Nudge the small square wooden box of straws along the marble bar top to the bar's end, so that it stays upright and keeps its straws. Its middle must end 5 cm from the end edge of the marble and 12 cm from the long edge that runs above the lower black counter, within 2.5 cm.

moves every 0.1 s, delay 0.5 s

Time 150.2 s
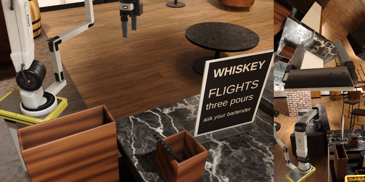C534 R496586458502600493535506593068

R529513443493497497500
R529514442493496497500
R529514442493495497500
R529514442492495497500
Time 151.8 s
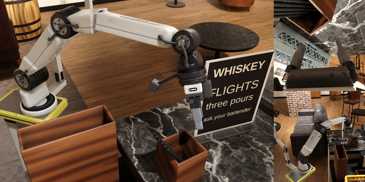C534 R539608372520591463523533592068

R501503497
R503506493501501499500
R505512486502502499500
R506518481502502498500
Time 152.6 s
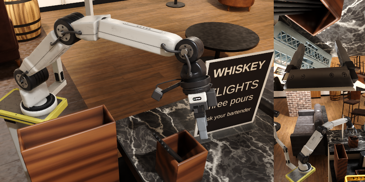C534 R541611368521590463524532592068

R493521498512509500500
R490513502509506500500
R488505504505504501500
R488502505503504502500
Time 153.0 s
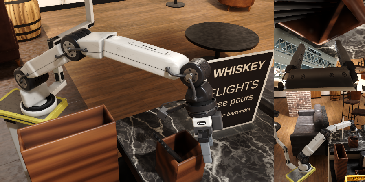C534 R543621359521593469531524592068

R486500507504506503500
R483500510507508505500
R481500513508510506500
R480500516509511506500
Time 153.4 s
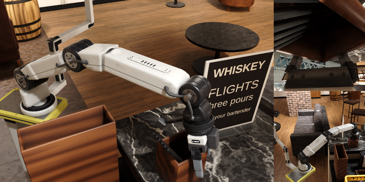C534 R540629358518597481542510590068

R480500518509511506500
R482500520509510506500
R484500521508508505500
R486500522507507505500
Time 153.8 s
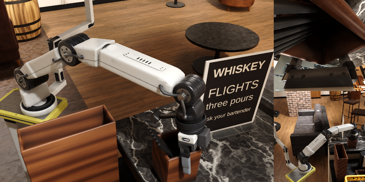C534 R534629362511599487550506587068

R488500523506506504500
R490500524505505504500
R491500525503504503500
R493500525503504503500
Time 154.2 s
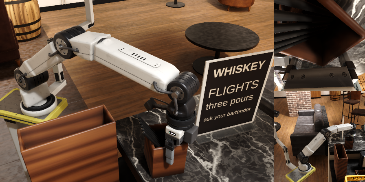C534 R526629370501600499562500578068

R494500524502503503500
R494500524501502503500
R495500525501501502500
R496500525501501502500
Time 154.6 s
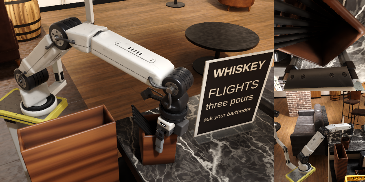C534 R521629379496600507568498573068

R497500525500500502500
R497500524
R497500524500500501500
R497500524500500502500
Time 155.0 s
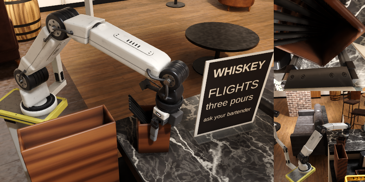C534 R518629390492599510571499570068

R497499524499499502500
R497499522
R498500517499500501500
R499500511
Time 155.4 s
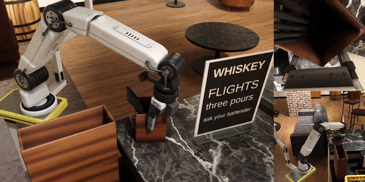C534 R516629400490599510571500570068

R500500506
hold
hold
R503500498
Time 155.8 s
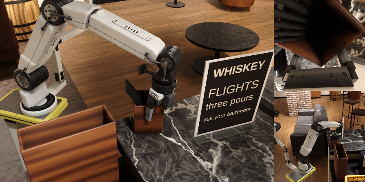C534 R515629409488599508571503571068

R506499495
R508493492500500499500
R509486491499500498500
R508476491498501497500
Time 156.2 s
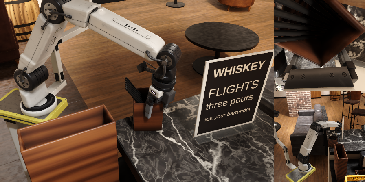C534 R515629411487599508571504570068

R507468491497501495500
R507465491496501493500
R507467492496501492500
R506471493496500492500
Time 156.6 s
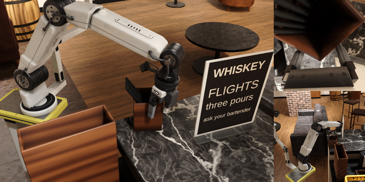C534 R518627409488599508571503570068

R505477494497500494500
R504485496498500496500
R503491497499500497500
hold
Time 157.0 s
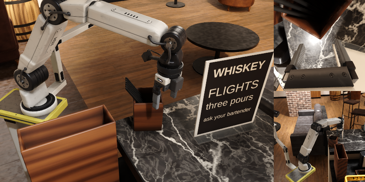C534 R521614406496600504572500569068

hold
hold
hold
hold
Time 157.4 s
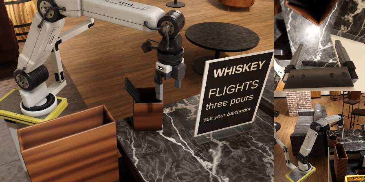C534 R523606403504600500572497569068

hold
hold
hold
hold
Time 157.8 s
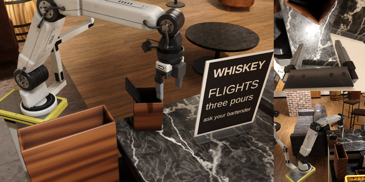C534 R523605403505600500572497569068

hold
hold
hold
hold
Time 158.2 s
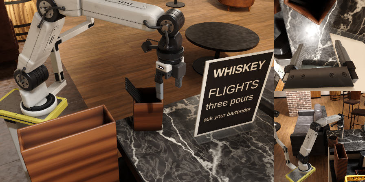C534 R523605403505600500572497569068

hold
hold
hold
hold
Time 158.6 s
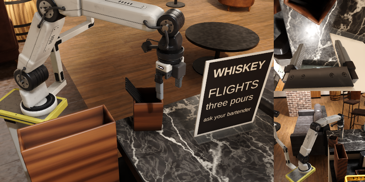C534 R523605403505600500572497569068

hold
hold
hold
hold
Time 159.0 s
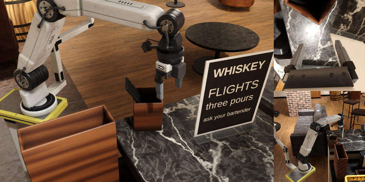C534 R523605403505600500572497569068

done
